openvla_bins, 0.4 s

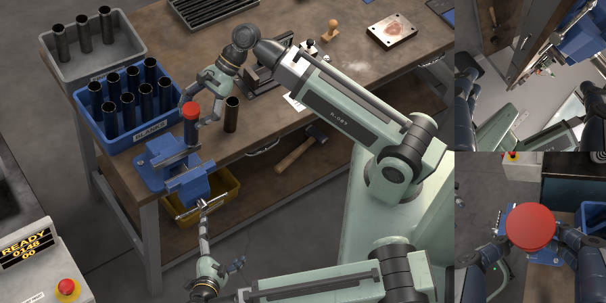R -86 -84 1679, -54 77 33, -68 -63 38, 31, tips 0 -24 145, 12 24 146, -12 25 146. L -14 225 1668, 21 -56 80, -58 -73 -36, 126, tips 0 75 145, 12 -74 147, -12 -74 147. Camera 2477, 6 -55 -83

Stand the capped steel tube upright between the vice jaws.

118 156 118 128 128 128 33 128 128 128 128 128 128 128 128 128 128 128 128 128 128 128 255 128 128 128 128 128 128 128 128 128
